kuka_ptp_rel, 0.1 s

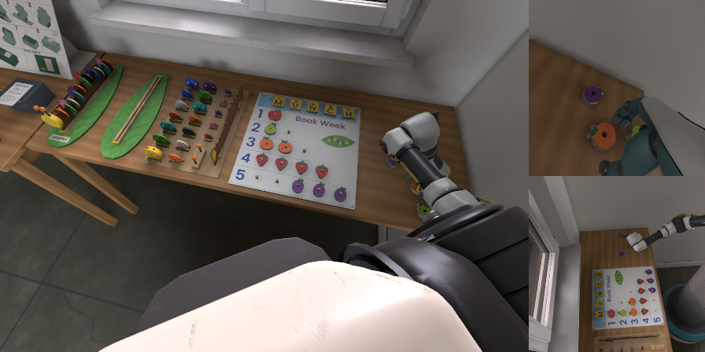R joints -3 46 75 22 -102 135, 222 -628 805, 0 0 -100, -83 -56 0, 58, tips 15 11 125, 24 83 125, 6 83 125, -10 40 66, -22 39 60. Torso joints 411. Base. Camera 55 -31 1497, 46 -18 -87, -36 -93 0

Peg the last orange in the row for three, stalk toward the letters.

PTP_REL {A1 -0.13, A2 0.08, A3 -0.33, A4 -0.05, A5 0.36, A6 0.00}
